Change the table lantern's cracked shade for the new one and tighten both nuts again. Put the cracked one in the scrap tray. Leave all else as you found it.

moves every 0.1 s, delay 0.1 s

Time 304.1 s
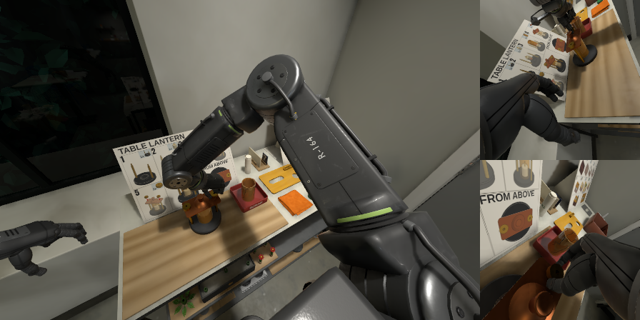C540 R478613341500600501578500562012t512522605i512555605m506537553r491536547l482535543e518523324 L402596286501600500451500413060t513497605i520424605m505424605r491466555l482467550e377546194

R501499500500467500500t500499500i500501500
R501499499500451500500t500498500i500502500
R502500499500440499500t499498500i500502500
R502500498499435500500t499498500i500503500e550501513
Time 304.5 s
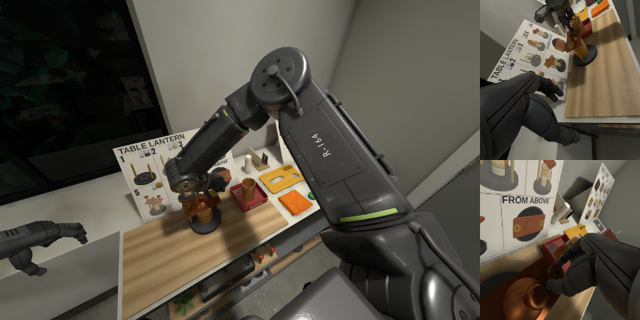C540 R478613341500600500557500582015t513520605i512557605m506537553r491536547l482535543e521520323 L402596286501600500451500413060t513497605i520424605m505424605r491466555l482467550e377546194

R502500497499433500500t499497500i500503500e569521523
R501499498499433501500e586541527
R502499499500433501500t500499500m500499504r500499504l500500502e591553522
R502499501501433501500t501501500m500500505r500499503l500498504e587556512
